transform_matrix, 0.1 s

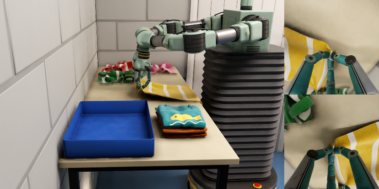R 604 -48 73, 10 0 -99, -70 71 -7, 4, tips 0 -7 146, 8 9 145, -11 5 144. L 605 160 74, 11 1 -99, 68 73 8, 5, tips 0 6 146, 10 -7 146, -9 -9 145. Base. Camera 671 1608 506, -5 -95 -31, -100 5 1
right matrix: -0.706 -0.701 0.102 0.604 -0.705 0.710 -0.004 -0.048 -0.070 -0.075 -0.995 0.073; gripper: 0.004; thumb: 0.000 -0.007 0.146; index: 0.008 0.009 0.145; middle: -0.011 0.005 0.144
left matrix: -0.729 0.676 0.109 0.605 0.681 0.732 0.006 0.160 -0.076 0.079 -0.994 0.074; gripper: 0.005; thumb: 0.000 0.006 0.146; index: 0.010 -0.007 0.146; middle: -0.009 -0.009 0.145
base: 0.000 0.000 0.000

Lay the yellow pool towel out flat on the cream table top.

right matrix: -0.698 -0.705 0.127 0.622 -0.711 0.703 -0.004 -0.048 -0.086 -0.094 -0.992 0.055; gripper: 0.039; thumb: 0.000 0.025 0.121; index: -0.026 -0.015 0.110; middle: 0.024 -0.014 0.113
left matrix: -0.733 0.668 0.127 0.625 0.674 0.738 0.005 0.160 -0.091 0.090 -0.992 0.055; gripper: 0.041; thumb: 0.000 -0.025 0.121; index: -0.027 0.015 0.110; middle: 0.025 0.015 0.110
